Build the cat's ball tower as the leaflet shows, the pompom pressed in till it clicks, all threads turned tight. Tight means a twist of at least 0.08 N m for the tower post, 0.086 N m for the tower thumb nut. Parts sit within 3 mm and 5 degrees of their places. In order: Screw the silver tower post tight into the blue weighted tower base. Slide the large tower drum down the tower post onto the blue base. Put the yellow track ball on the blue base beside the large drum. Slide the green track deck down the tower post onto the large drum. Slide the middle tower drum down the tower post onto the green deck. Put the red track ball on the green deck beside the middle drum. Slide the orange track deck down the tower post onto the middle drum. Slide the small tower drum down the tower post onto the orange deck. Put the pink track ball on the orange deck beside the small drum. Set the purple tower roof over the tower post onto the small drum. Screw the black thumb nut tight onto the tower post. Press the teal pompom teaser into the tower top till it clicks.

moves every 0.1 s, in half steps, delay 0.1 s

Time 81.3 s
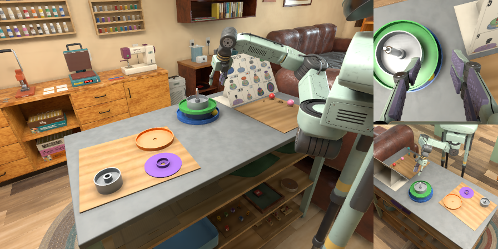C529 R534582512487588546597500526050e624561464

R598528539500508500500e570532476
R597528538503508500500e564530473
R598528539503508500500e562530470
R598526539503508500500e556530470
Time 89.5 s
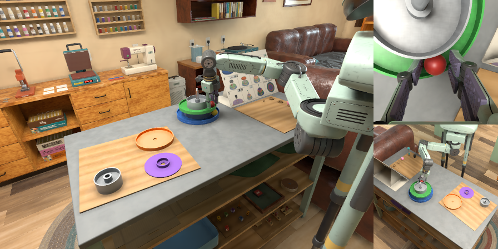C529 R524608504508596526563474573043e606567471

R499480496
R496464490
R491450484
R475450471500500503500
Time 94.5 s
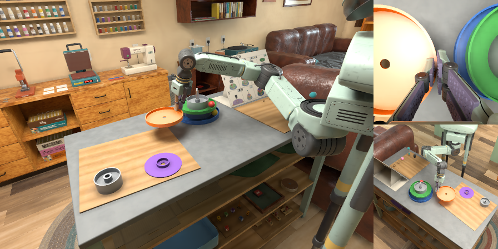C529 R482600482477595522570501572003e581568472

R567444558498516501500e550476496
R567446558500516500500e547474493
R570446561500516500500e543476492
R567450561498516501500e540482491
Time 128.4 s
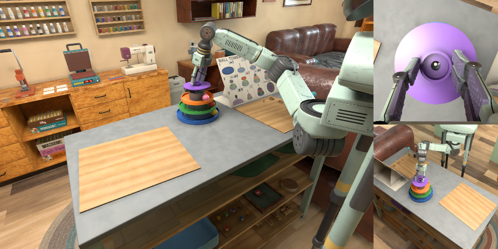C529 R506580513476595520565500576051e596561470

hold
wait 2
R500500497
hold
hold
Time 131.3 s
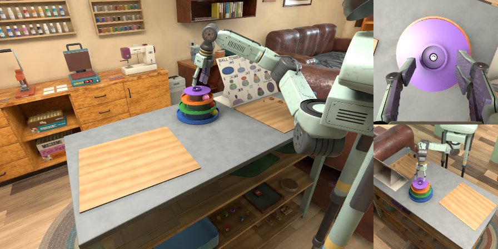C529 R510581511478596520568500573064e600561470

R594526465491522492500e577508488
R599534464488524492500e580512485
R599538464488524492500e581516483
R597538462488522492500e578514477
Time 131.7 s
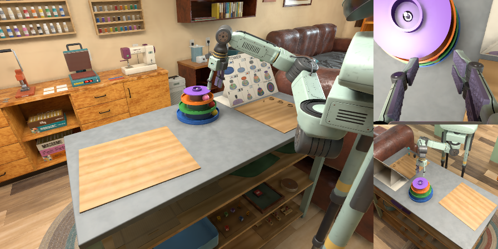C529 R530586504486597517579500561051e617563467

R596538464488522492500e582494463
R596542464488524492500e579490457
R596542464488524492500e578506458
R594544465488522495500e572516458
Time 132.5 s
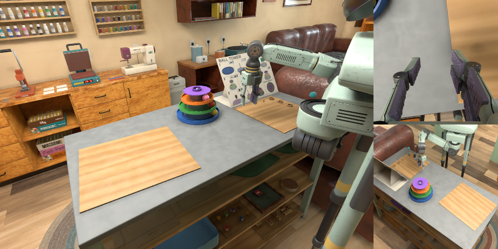C529 R570603489498600505595500532050e651564448

R538530485495510497500
R519518491496504498500
hold
hold
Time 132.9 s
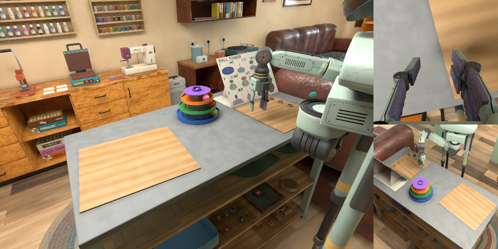C529 R579609485500600500597500524050e657568443

hold
B499501497
B499503487
B500506472
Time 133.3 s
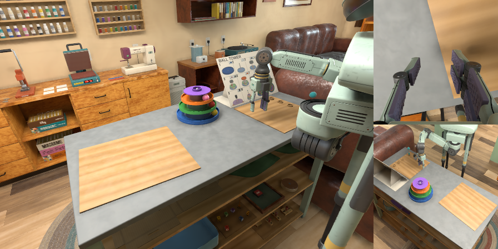C529 R580610485500600500597500524050e657568443

B501509457
B501512446
B501514437
B501515432
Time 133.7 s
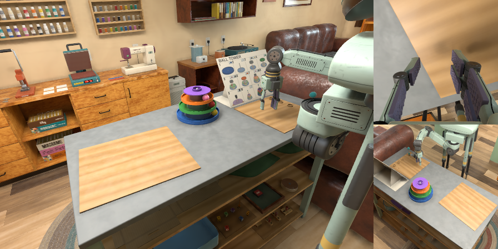C529 R596610488500600500599500510050e666568437

B501515430
B501515428
B501514435
B501513441
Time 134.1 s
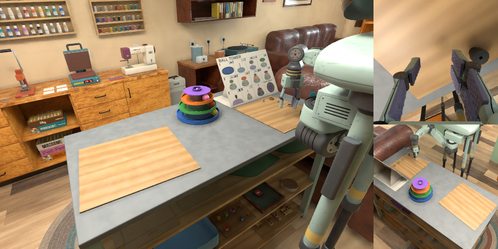C529 R621610489500600500599500490050e678568425

B500510452
B500507464
B500504478
hold
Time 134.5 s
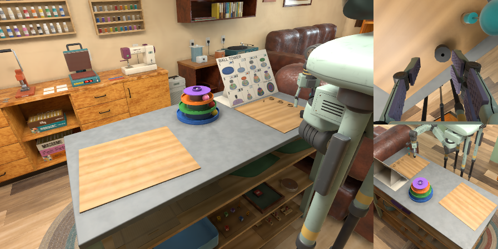C529 R637610487500600500597500476050e686568414

hold
R504510502 B500500500
R507522502
R507536502
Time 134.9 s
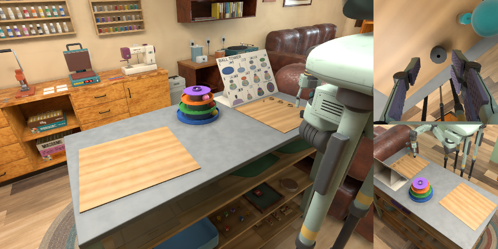C529 R638611487500600500597500476050e687568413

R506544500
R503538500e505514496
R501526502
R500512500
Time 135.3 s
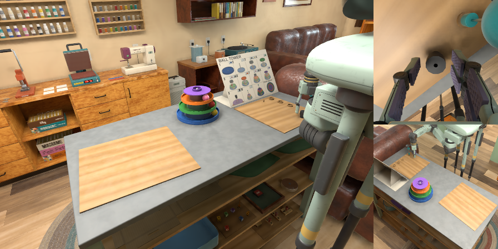C529 R639619487500600500597500476050e688573413

hold
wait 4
R501500502
hold
hold
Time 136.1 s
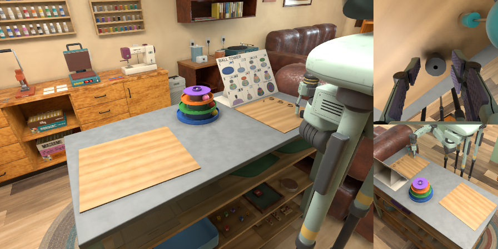C529 R640620487500600500597500476050e688573412

hold
R500500500500500500460
R500500500500500500460
R500500500500500500460
R500500500500500500460
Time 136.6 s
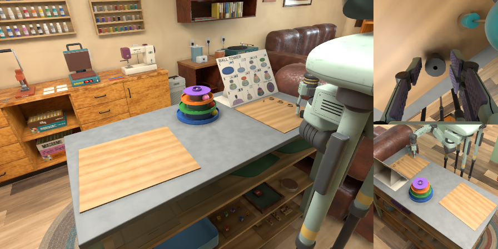C529 R640620487500600500597500476042e688573413

R500500500500500500466
hold
hold
hold
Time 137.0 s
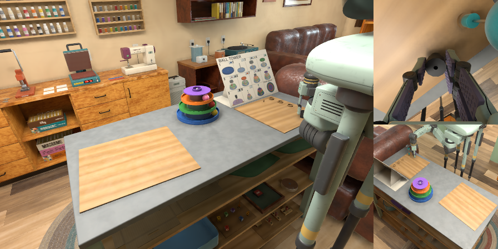C529 R640620487500600500597500476030e688573413

R500494500
R500482500
R493464501500498500500
R481446506500496500500e488468516
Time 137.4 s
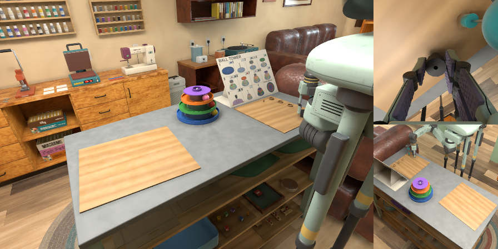C529 R640618487500600500597500476030e688573413

R460438512500492500500e481460530
R434442518500486500500e473460551
R415452524500484500500e464466569
R406460526500482500500e458468574
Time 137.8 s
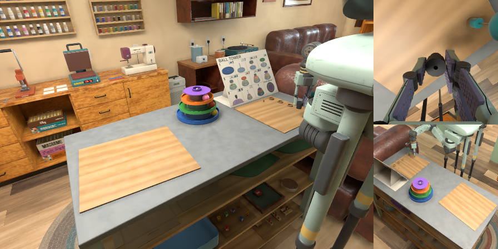C529 R631606490500600500598500482030e684565419

R402464528500480500500e454470575
R399468527500480500500e448472575
R400472526501480502500e446476572
R401472523501480502500e442478567
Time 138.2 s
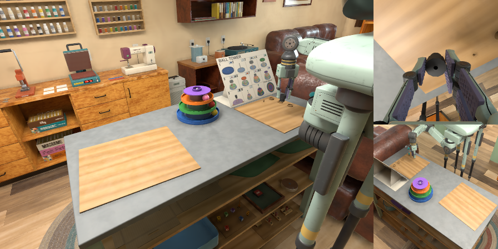C529 R610598496501600500600499496030e674558436

R401472523501480502500e436480567
R399472522500480500500e431480563
R398470520500480500500e425480560
R398470520501480502500e421480556
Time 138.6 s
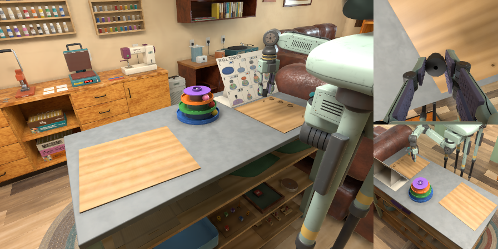C529 R589592501501600500599500511030e660553450

R398472520501478502500e419482550
R397472519501478502500e413484547
R395472517501480502500e409488542
R398472517501480502500e407488536
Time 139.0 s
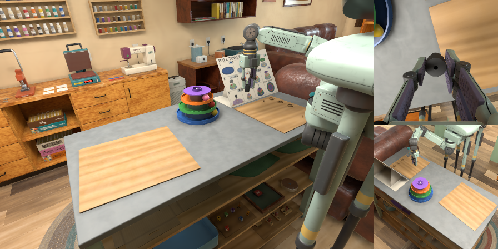C529 R567586505500600499596500526030e642549462

R401472518501480502500e406490529
R400470516501480502500e399492525
R397472516503480500500e394496521
R395476517503480500500e390498514
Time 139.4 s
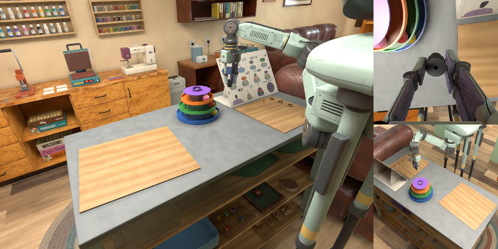C529 R545579509500600499591500540030e620547469

R394478516501480502500e385500508
R397482516501480502500e382502499
R403490516503480500500e386506491
R411502514503482500500e395512486
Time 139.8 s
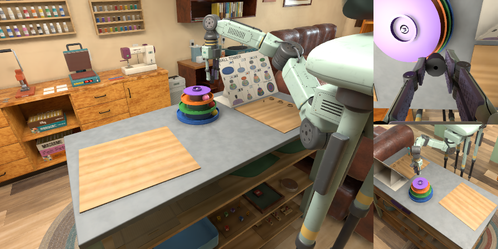C529 R522574512500600499584501554030e595547471

R430514511503486500500
R463522509
R487520506501498502500
R498510504
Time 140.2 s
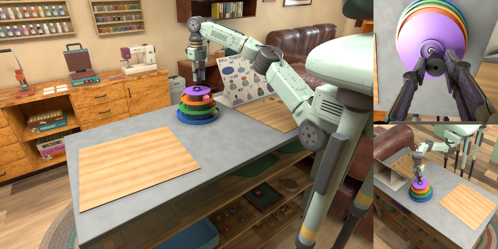C529 R507576514501600500578500562030e577550469

hold
hold
hold
R496508495
R491518492
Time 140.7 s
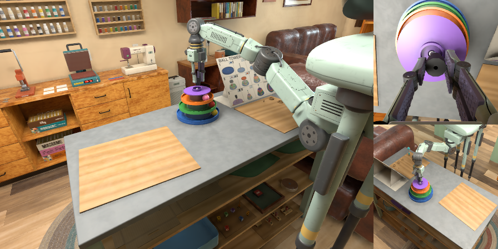C529 R507578515500600500578500562030e578551469

R492522494
R496520498
R499516498
R500514500
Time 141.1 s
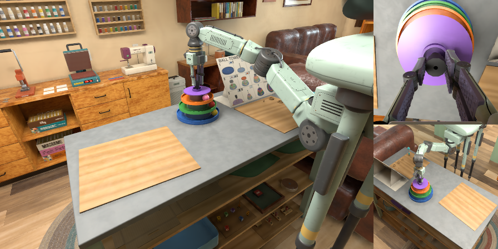C529 R506582513500600500578500562030e579553471

R500508500
hold
hold
R501502502500544500500e503492497
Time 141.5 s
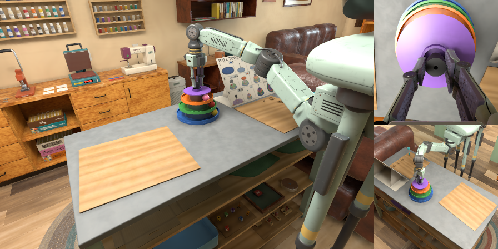C529 R506583513500600500578500562030e579553471

R501502502500588500500
R501504502500604500500e502490496
R501502502500606500500
R501502502500608500500
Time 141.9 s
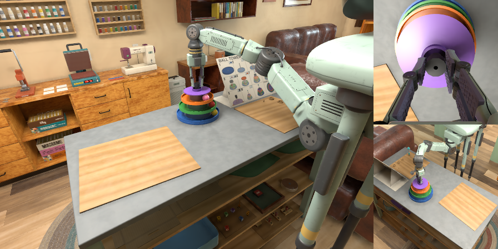C529 R506583513500600500600500507030e580552471

R501502502500608500500e502488496
R501502502500606500500
R501502502500606500500e503488495
R501502502500606500500
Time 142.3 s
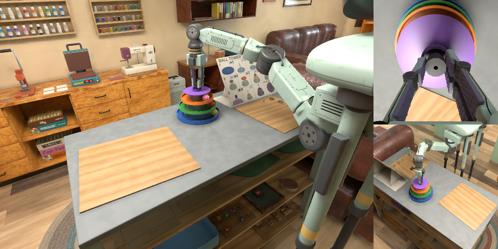C529 R506583513500600500574500433030e580550470

R501502502500606500500
R501502502500610500500
R501502502500606500500
R501502502500608500500
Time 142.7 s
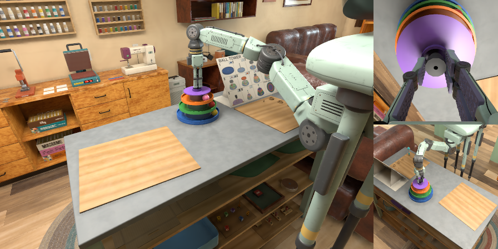C529 R506583513500600500504500400030e580548469

R500502500500606500500e503504503
R500502500500608500500
R500502500500606500500
R500502500500606500500
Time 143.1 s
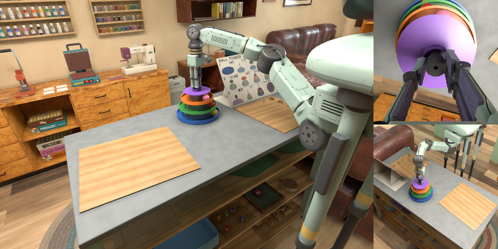C529 R506583513500600500432500426030e581549469

R501502502500608500500
R501502502500608500500
R500502500500608500500e500504503
R500502500500606500500
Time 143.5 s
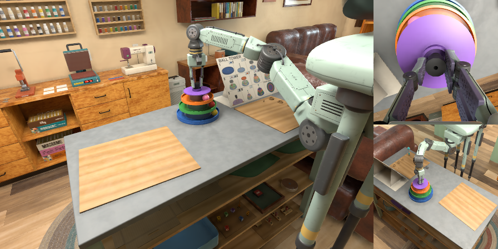C529 R506584513500600500400500497030e581548469

R500502500500606500500
R500502500500608500500
R500502503500608500500e497504503
R500502503500608500500
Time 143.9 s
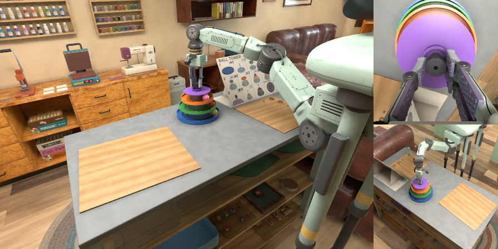C529 R506584513500600500428500569030e581548469

R501502502500608500500
R501502502500606500500
R500502503500598500500e499490493
R500502500500562500500
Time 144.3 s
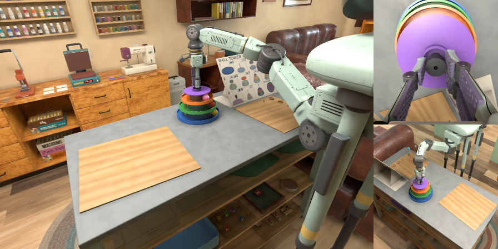C529 R506584513500600500497500600030e580548469

R500502500500526500500
hold
hold
R500502500500498500511
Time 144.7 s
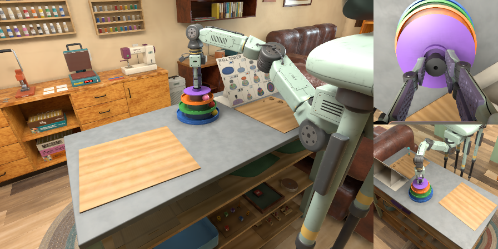C529 R506584513500600500518500598030e580547468

hold
hold
hold
R500498500500492500500
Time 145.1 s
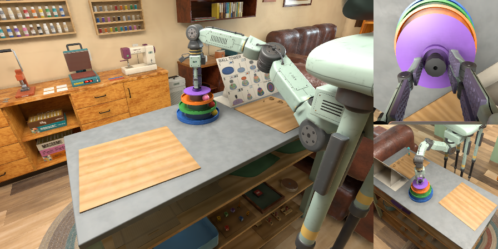C529 R506584513500600500517500599041e580547468

R500498500500454500500
R500500500500414500500
R500502500500394500500e501508507
R500500500500390500500
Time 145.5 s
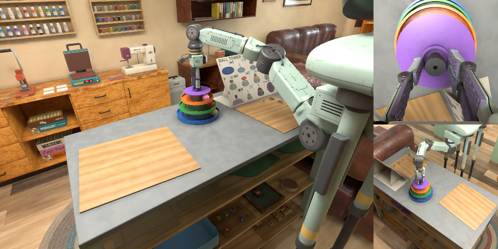C529 R506584513500600500474500597041e580549469

R500498500500390500500
R500500500500388500500e498510504
R501502502500388500500
R502498499500390500500
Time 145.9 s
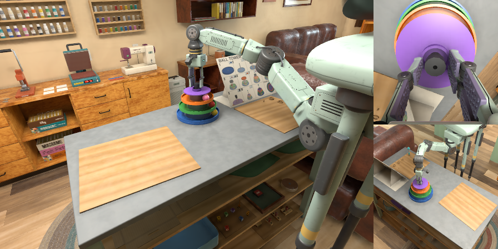C529 R506584513500600500411500546041e580551470

R500498500500390500500e500506503
R500500500500388500500
R500500500502390499500
R500502500502388499500e500508503
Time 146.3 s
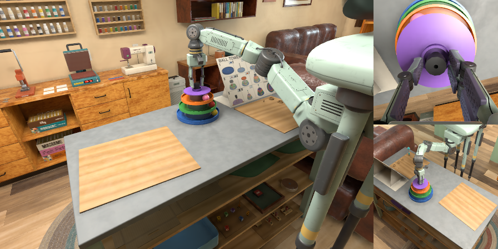C529 R506583513500600500405500468041e580553471

R500500500500388500500
R500500500500390500500
R500500500500390500500e497504503
R500500500500392500500
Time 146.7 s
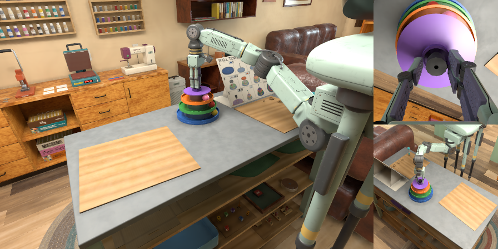C529 R506584513500600500460500409041e580555472

R500498500500388500500
R500502500500390500500e498506501
R500502500500388500500
R500500500502388499500
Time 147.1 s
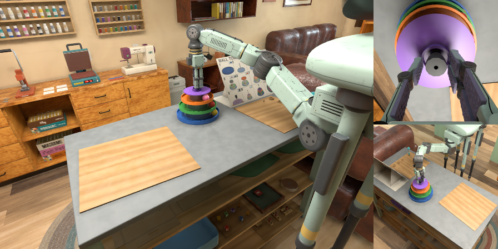C529 R506584513500600500539500408041e579556473

R500500500500388500500e500504503
R500500500500390500500
R500498500500390500500
R500500500500388500500e498506501
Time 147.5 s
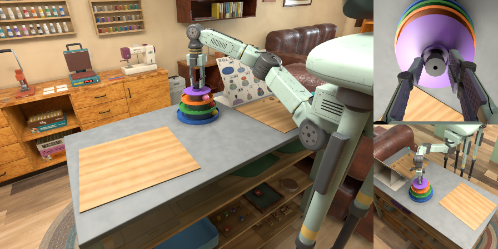C529 R506583513500600500594500466041e579557473

R500502500500388500500
R500500500500388500500
R499500498500390500500e500502500
R499500498500398500500
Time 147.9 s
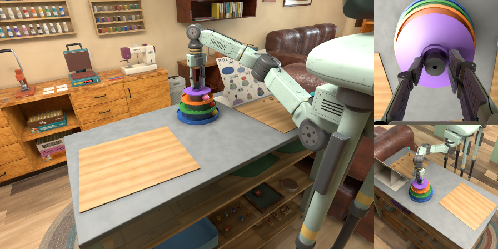C529 R506584513500600500588500547041e578559474

R500500500500436500500
R500500500500474500500
hold
R500500500500502500460
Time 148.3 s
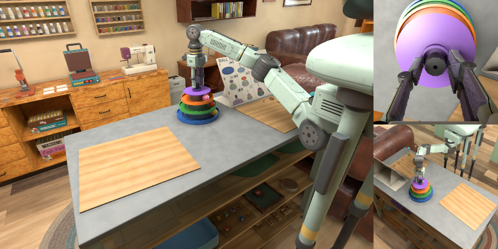C529 R506584513500600500563500577041e578559474

hold
hold
hold
hold
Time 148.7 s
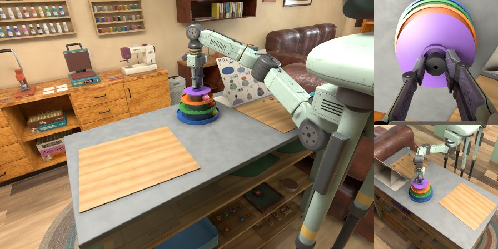C529 R506584513500600500564500577031e578559474

hold
hold
hold
R501500502500506500500
